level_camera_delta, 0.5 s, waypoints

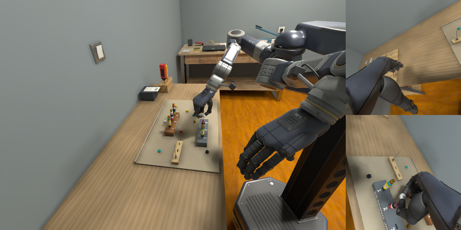R 111 471 684, 0 100 0, -88 0 -47, 5, tips 18 32 106, 18 60 108, 6 43 70, -10 41 62, -21 40 56. L 189 314 261, 0 100 0, 99 0 15, 96, tips 15 12 123, 21 -106 124, 4 -106 125, -13 -107 122, -28 -104 102. Base. Camera 1402, -4 55 84, 100 8 0

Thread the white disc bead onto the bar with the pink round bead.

R502516514500500500498t500500499i500498499m500500500r500500501l500500500 L499501499500500500500 B500500500
